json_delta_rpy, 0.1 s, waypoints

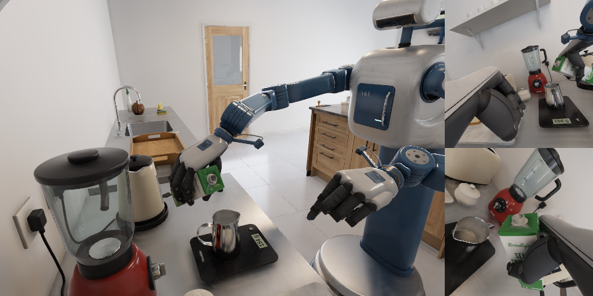R 1001 154 135, 18 -9 -98, 93 34 14, 40, tips 26 34 175, 29 89 176, 6 101 178, -18 103 173, -39 101 155. L 748 379 153, 63 -22 -74, -76 -34 -55, 0, tips 30 -63 114, 25 -67 177, 9 -62 105, -14 -57 94, -32 -55 85. Camera 1122 805 522, -29 -90 -33, -95 32 -3

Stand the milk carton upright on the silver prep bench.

{"right": {"position": {"x": -0.7, "y": -5.2, "z": 19.9}, "rotation": {"roll": 11.7, "pitch": 3.8, "yaw": -2.9}, "grip": 0.19, "thumb": {"thumb_x": -1.5, "thumb_y": 34.2, "thumb_z": -10.1}, "index": {"index_x": -0.5, "index_y": -11.1, "index_z": -2.9}, "middle": {"middle_x": -0.1, "middle_y": -13.7, "middle_z": -3.7}, "ring": {"ring_x": 0.2, "ring_y": -4.4, "ring_z": -0.9}, "little": {"little_x": -0.2, "little_y": -0.2, "little_z": 0.8}}, "left": {"position": {"x": 0.3, "y": 0.7, "z": 0.4}, "rotation": {"roll": -0.1, "pitch": -0.1, "yaw": 0.0}, "thumb": {"thumb_x": 0.5, "thumb_y": -0.7, "thumb_z": 0.2}, "index": {"index_x": -0.1, "index_y": -0.8, "index_z": 0.4}, "middle": {"middle_x": -0.2, "middle_y": 0.3, "middle_z": -0.3}, "ring": {"ring_x": 0.0, "ring_y": -0.1, "ring_z": 0.1}, "little": {"little_x": 0.0, "little_y": 0.0, "little_z": -0.1}}}
